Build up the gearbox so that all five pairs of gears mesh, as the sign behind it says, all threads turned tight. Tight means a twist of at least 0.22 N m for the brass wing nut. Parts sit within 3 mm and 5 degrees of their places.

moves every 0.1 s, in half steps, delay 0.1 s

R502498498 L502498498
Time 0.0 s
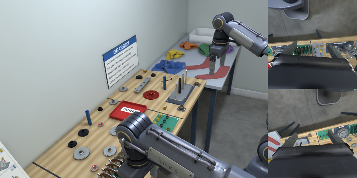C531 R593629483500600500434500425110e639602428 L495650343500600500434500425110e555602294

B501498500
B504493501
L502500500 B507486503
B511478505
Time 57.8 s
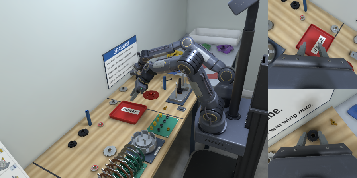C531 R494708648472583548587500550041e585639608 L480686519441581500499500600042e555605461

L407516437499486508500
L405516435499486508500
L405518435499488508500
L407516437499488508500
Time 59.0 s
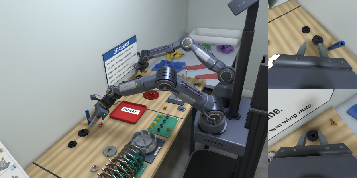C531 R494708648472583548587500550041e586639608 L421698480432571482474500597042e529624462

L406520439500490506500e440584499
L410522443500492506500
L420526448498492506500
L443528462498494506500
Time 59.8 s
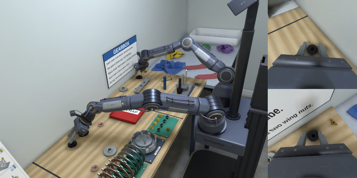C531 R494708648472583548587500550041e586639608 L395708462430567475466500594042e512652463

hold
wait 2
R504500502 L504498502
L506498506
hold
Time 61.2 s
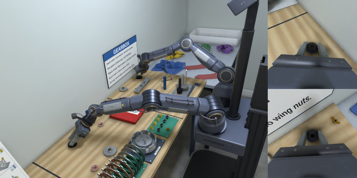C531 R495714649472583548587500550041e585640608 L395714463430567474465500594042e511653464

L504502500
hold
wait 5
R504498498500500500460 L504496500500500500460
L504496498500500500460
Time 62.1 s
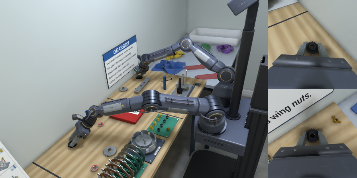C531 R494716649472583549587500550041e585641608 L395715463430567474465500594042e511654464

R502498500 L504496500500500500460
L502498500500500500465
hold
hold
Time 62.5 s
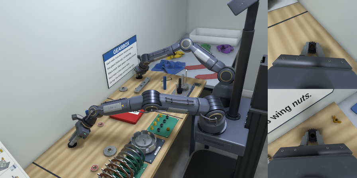C531 R494715649472583549587500550025e585641608 L395715463430567474465500594024e511654464

R510488501 L512486505
R520466504 L527468514500504500500
R539442509 L550450530500508502500
R563428513 L575446546500512500500
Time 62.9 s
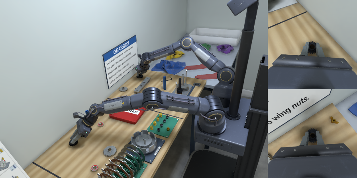C531 R498710649472583549587500550025e589636609 L400710466429567476468500595024e515646462

R583426516 L594456557500514500500
R591428517 L602462562500514500500e558412496
R591434517 L602470562500516500500
R591438517 L599472564500516498500
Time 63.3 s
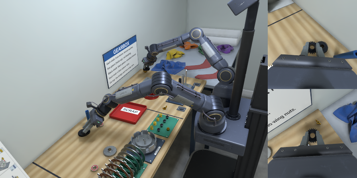C531 R513697652471582549586500550025e601625610 L417703476427566482476500597024e524630462

R595436519e588456501 L601472564500518498500
R597436519 L603472564500518500500
R593438519 L603472564500520500500
R585442516 L601472564500520500500
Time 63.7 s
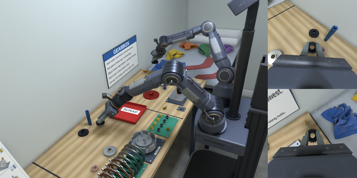C531 R534683656472582549587500550025e624613608 L440697490426567493490500600024e540615461

R575450514 L601472564500520500500
R557460510 L601472566500520500500
R536476505498500498500 L599474564500520500500
R516488501 L601474564500520500500
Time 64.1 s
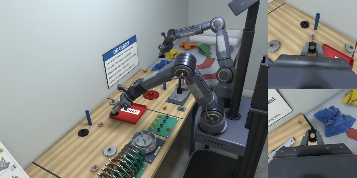C531 R545676659472583549586500550025e633609605 L458693502425567502503500600024e549609460

R504496500500500500500 L599472564500520500500
L601472566500522500500
L600472562500522500500
R502498498 L600472562500522500500
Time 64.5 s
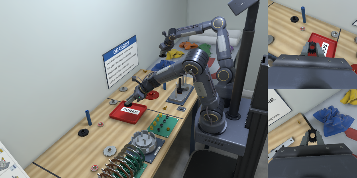C531 R546675659472583548587500550025e635609605 L478688515426566513517500598024e560604457

L601472564500520498500
L601474564500520498500
L601474564500520500500
L604472562500522500500
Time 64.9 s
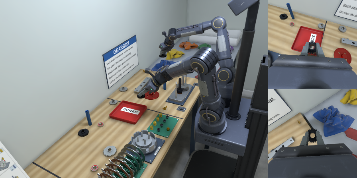C531 R546675659472583548587500550025e635609605 L499682528429567523531500595024e568602454

L602472562502520500500
L601472564502520500500
L601474564500520500500
L603474564500520500500
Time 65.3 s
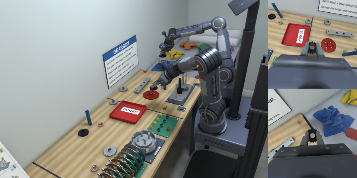C531 R546675659472583548587500550025e635609605 L519677541433566533544500590024e571601453

L602474562500518500500
L602474562500516500500
L603474564500516500500
L602482562500516498500
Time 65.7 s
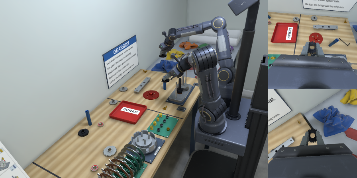C531 R546675659472583548587500550025e634609605 L540672554437567541555500584024e569601458

L600492560500516498500
L596506557500514500500
L577522546e478504585
L546536526502504500500
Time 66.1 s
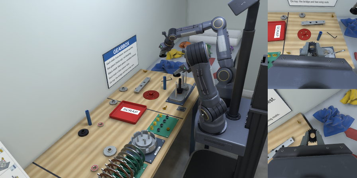C531 R546675659472583548587500550025e634609605 L560672566442567547563501578024e565600471

L519532509
L506516500
hold
hold
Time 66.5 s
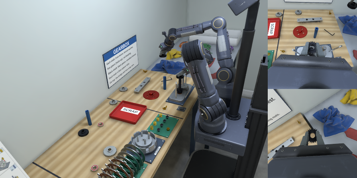C531 R546675659472583548587500550025e635609605 L564677569443567548564500577024e563601481

hold
hold
R500496496 L500498496
L498500496
hold
R500496496
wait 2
L502502494
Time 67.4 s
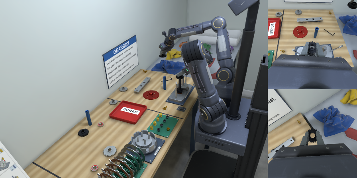C531 R546675659472583548587500550025e634609604 L564677568443567548564500577024e563601481

L504506494
L504510494
L502516496
L500524496
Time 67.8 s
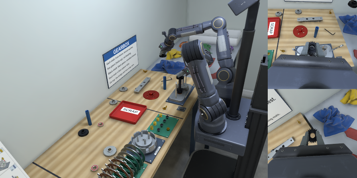C531 R546675659472583548587500550025e634609604 L564679568443567548564500577024e563601481

L500534498
L500550498
L502562498
L502562496
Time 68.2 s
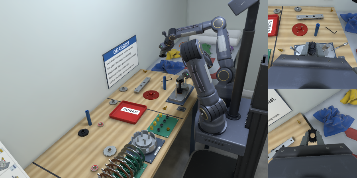C531 R546675659472583548587500550025e634609604 L564688568443567548564500577024e561603489

L502552496
L500536496
L500522498
hold
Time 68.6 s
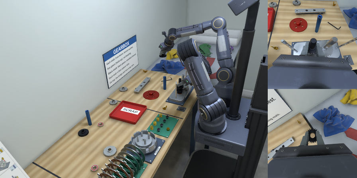C531 R546675659472583548587500550025e634609604 L564697568443567548564500577024e560605496

hold
hold
L502500498500500500517
hold
hold
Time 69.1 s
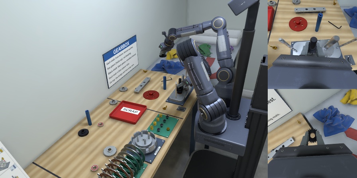C531 R546675659472583548587500550025e635609604 L564698568443567548564500577024e560605497

hold
hold
L500498496
L500482496
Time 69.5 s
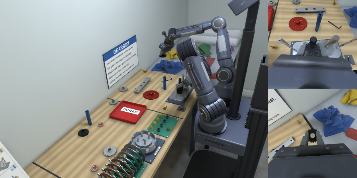C531 R546675659472583548587500550025e634609604 L564699568443567548564500577041e560606497

L500456498
L500426498
L500398496500498500500
L487396483498492498500
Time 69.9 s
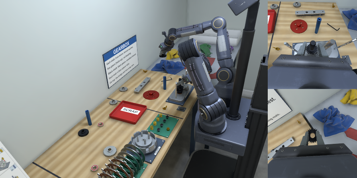C531 R546675659472583548587500550025e634609604 L564691568443567548564500577041e561603490

L465416459496486496500
L441452435494480494500
L426486418495476492500
L418512412493474489500
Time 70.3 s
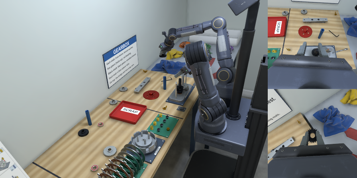C531 R546675659472583548587500550025e634609605 L558674561441569541557500582041e565600471

L417522409493474489500
L417524409495472490500
L419524408495470490500
L421522410495470488500
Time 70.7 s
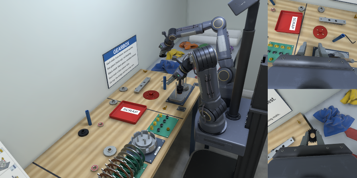C531 R546675659472583548587500550025e634609605 L539678541440576525539500592041e572601454

L420522412497470488500
L420522412497470488500
L421522410497470488500
L420520412497468488500
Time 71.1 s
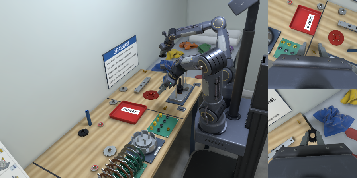C531 R546675659472583548587500550025e634609605 L524683525443581513521500598041e575601449

L422520414499468488500
L422522412499468486500
L422522412499468486500
L424520414501470488500
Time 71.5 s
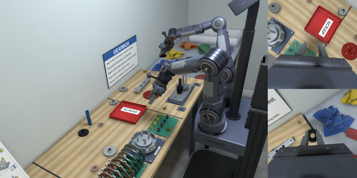C531 R546675659472583548587500550025e634609605 L506688505452587498496500600041e575601450

L422520412501470488500
L424520412503470488500
L424522414503470488500
L424522416503472488500
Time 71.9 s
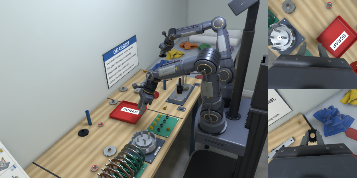C531 R546675659472583548587500550025e635609604 L492692490460591491477500597041e570602452

L426520416503472488500
L426520414505472490500
L424522412505472490500
L424522414505474490500
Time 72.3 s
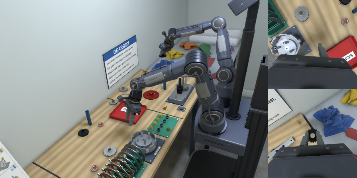C531 R546675659472583548587500550025e635609604 L476696472471595486458500591041e558605454

L424520416505476490500e429544491
L426522416507478492500e429550487
L430528418506480494500
L447530438504484496500
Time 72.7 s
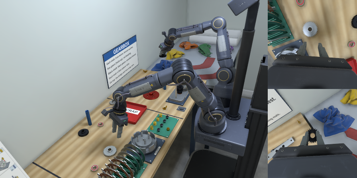C531 R546675659472583548587500550025e635609604 L460701455480597486443500582041e544614453

L465536459502488496500
L483530481500492498500
L494514494
hold
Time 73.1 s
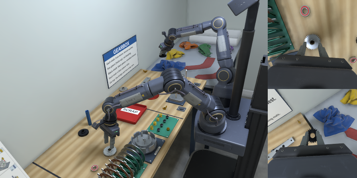C531 R546675658472583548587500550025e635609604 L452708446485598487436500577041e534622452

hold
hold
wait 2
L504498502
hold
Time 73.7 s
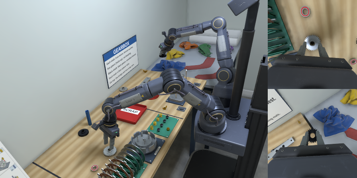C531 R546675658472583548587500550025e635609604 L452709445484598486435500576041e534622452

L504498502
hold
hold
L502520500
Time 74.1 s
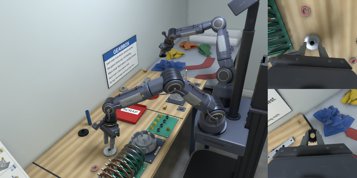C531 R546675659472583548587500550025e635609604 L452709446484598486435500576041e534622452

L500540500502500500500
L500544500
L502526500
L502512500
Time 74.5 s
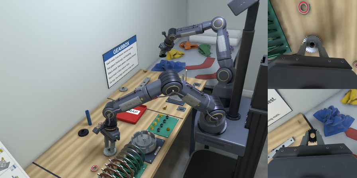C531 R546675658472583548587500550025e635609604 L452716446484598487435500576041e532624451

hold
L502498500
hold
L502498500500500500460
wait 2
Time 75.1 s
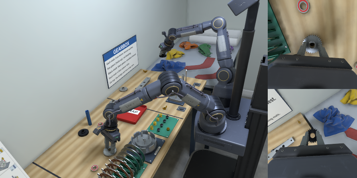C531 R546675659472583548587500550025e635609604 L452717446484598487435500576041e532625451

hold
hold
hold
L504494502
L511476515500504500500
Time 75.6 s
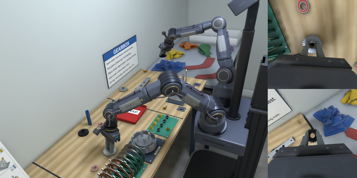C531 R546675658472583548587500550025e635609604 L452717446484598487435500576024e532625451

L522456532500506500500
L538446561500508502500
L552450580500510500500
L559456595500514500500
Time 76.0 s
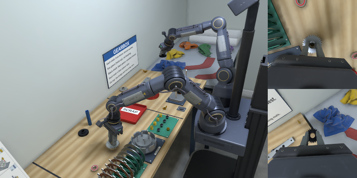C531 R546675658472583548587500550025e635609604 L459708457483598488440500580024e539617454

L561462597500514500500
L561466597500516500500
L561466599500516500500
L561468597500516500500
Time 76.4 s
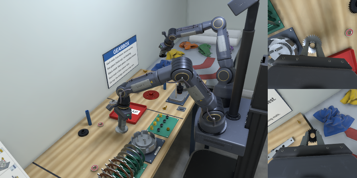C531 R546675659472583548587500550025e635609604 L469702474482598489448500585024e546612456

L563468599500516500500
L565470597500518500500
L567470595500518500500
L569470593500518498500
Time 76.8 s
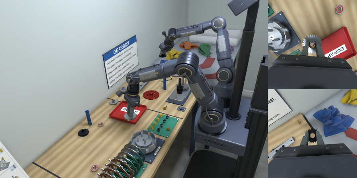C531 R546675659472583548587500550025e635609604 L481696494481598491458500591024e552607459

L573468594500518498500
L575468590500518500500
L576470584502518500500
L578470584502518500500
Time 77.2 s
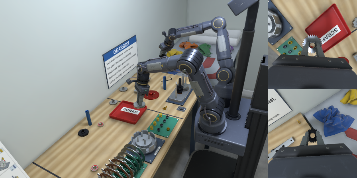C531 R546675659472583548587500550025e635609604 L498690516480598494472500596024e556605462

L580470584500518500500
L582470582500518500500
L584472581500518500500
L588472579500518500500
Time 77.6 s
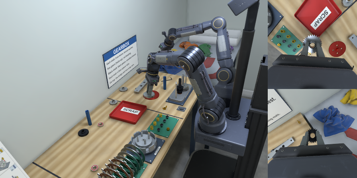C531 R546675659472583548587500550025e635609604 L514684533479598496484500599024e557604466

L587472575500518500500
L589470573502518498500
L591470571502518498500
L593472571500516500500
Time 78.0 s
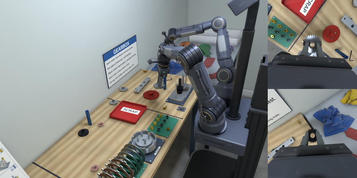C531 R546675659472583548587500550025e635609604 L530679546479598499495500600024e557603471

L595472571500516500500
L593472569500516500500
L593472569502516500500
L593478567500514500500
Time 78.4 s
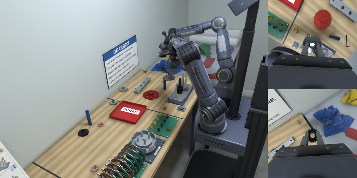C531 R546675659472583548587500550025e635609604 L549674561479598501507501600024e558603482

L593486567500514500500
L589500565500512500500
L582512560502510500500
L555528538
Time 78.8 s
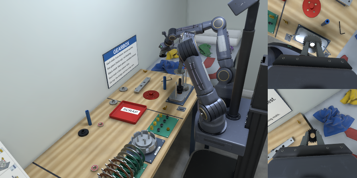C531 R546675659472583548587500550025e635609604 L567673575479598502516501599024e561605496

L529534518
L510524505
hold
hold
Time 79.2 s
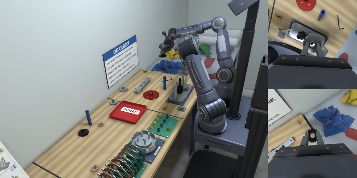C531 R546675659472583548587500550025e635609604 L573678580479598503517500599024e563607504

hold
hold
L500498496
L498498494
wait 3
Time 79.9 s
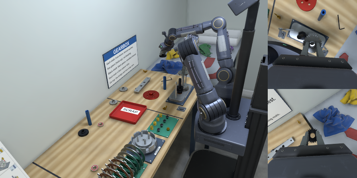C531 R546675659472583548587500550025e635609604 L573679579479598503517500599024e562607503

L502502496
L502508496
L502512498
L500516498
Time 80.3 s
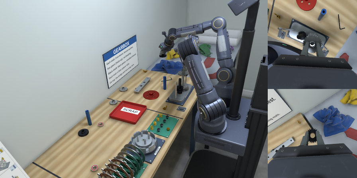C531 R546675659472583548587500550025e635609604 L573680579479598503517500599024e562607504

L500522498
L500532496
L502548496
L502562496
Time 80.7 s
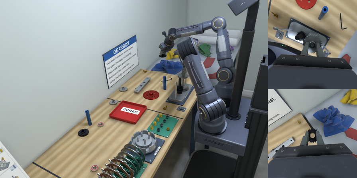C531 R546675659472583548587500550025e635609604 L573686579479598504517500599024e562608505

L502562498
L502552498
L502536496
L502520496
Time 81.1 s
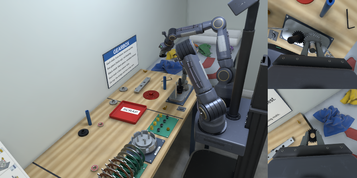C531 R546675659472583548587500550025e635609604 L573698579479598503517500599024e561610509

L502506498
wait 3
L500498498500500500517
hold
hold
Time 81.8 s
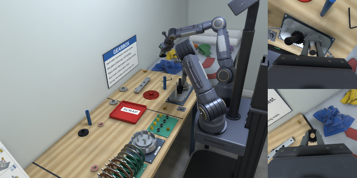C531 R546675659472583548587500550025e635609604 L573700579479598503517500599024e561611510

hold
hold
hold
hold
hold
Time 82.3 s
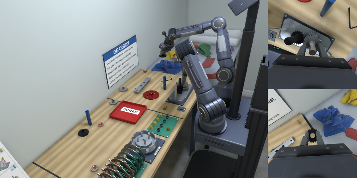C531 R546675659472583548587500550025e635609604 L573700579479598503517500599041e561611510

L500486496
L498460498
L480438502
L453428507500502502500
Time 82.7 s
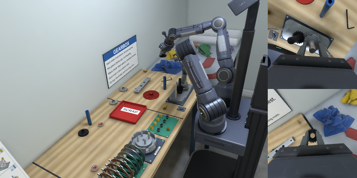C531 R546675659472583548587500550025e635609604 L572695580479598503517500599041e561610509

L423442512502506504500
L402462519502508506500
L390488520501508510500
L390506522503508510500
